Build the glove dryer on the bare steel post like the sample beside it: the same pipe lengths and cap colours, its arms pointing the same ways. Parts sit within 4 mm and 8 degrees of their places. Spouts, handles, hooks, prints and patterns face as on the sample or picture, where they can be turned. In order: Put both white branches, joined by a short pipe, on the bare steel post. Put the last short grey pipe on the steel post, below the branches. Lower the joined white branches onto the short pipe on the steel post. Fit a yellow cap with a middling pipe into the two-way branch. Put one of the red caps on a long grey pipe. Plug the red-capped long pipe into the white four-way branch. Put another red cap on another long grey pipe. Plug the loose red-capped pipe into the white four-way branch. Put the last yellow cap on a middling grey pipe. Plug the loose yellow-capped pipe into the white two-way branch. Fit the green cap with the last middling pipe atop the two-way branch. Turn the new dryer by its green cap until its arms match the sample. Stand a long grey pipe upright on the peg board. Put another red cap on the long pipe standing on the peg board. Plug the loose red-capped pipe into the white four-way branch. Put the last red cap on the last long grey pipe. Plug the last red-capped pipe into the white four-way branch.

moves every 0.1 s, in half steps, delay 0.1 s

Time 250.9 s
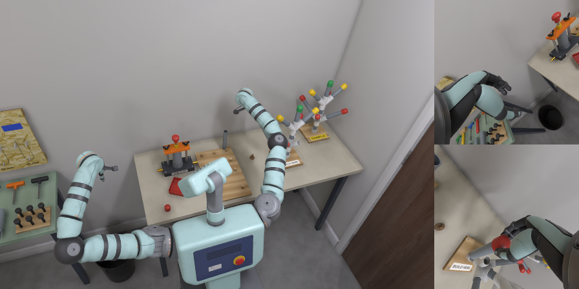C546 R565787579555580474513523596023t513522604i520558606m505558605e575760505 L390765459500600500532500405040t512487605i520434606m505435605e391748368

R551504522506512479500
R533508507505508487500
R521506498504504493500t501517495i499489497m500492497
R513502496t501514497i499491498m500494498
hold
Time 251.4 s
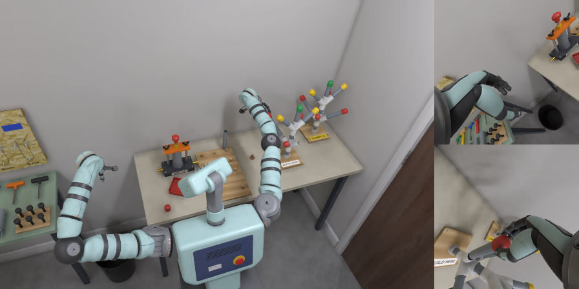C546 R577788585563572471527516595023t513522604i520558606m505558605e569763507 L390765459500600500532500405040t512487605i520434606m505435605e391748368

Rt501514496
hold
hold
hold
hold
R503498495
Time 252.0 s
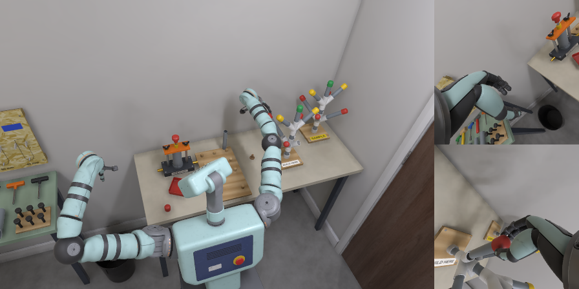C546 R577788585563572471527515595024t513521604i520558606m505558605e570764507 L390765459500600500532500405040t512487605i520434606m505435605e391748368

hold
R501498494
hold
hold
R499502494499498496500
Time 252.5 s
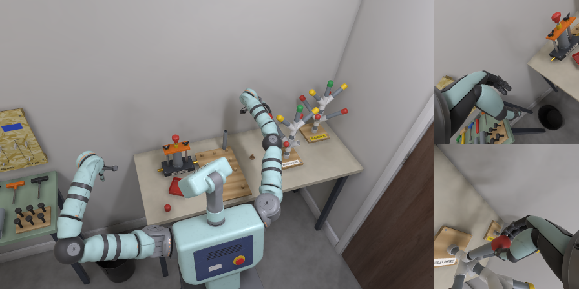C546 R577788585563572471527515595024t513521604i520558606m505558605e571764507 L390765459500600500532500405040t512487605i520434606m505435605e391748368

R497508493497498493500
R499508494497500493500e490504500
R504506493e496500501
R506506491
R510508492
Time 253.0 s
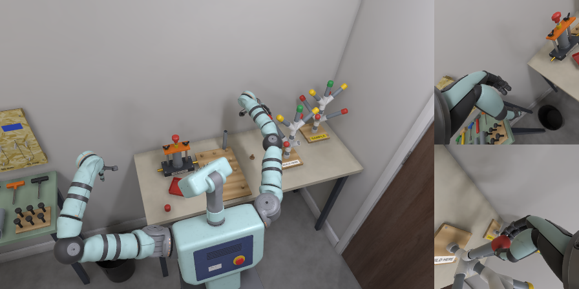C546 R577790584566569470527516595024t513521604i520558606m505558605e571764507 L390765459500600500532500405040t512487605i520434606m505435605e391748368

R512506492
R509506494
R505502495
R503500495t501516496
Rt502518495i498490497m500492497
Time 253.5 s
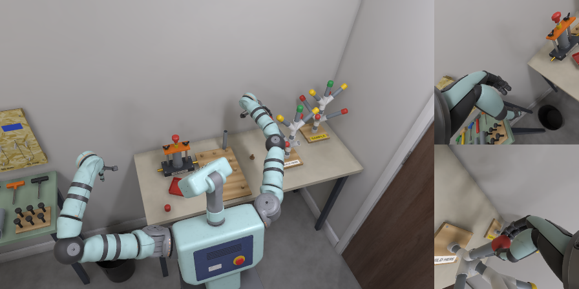C546 R579792583566569470527516595024t513522604i520558606m505558605e574764506 L390765459500600500532500405040t512487605i520434606m505435605e391748368

Ri498489497
Rt503524491i498486496m500489495
R507500495t504534485i498481494m500484493
R509502494t504535483i498480493
R511504494t504535483m500483493
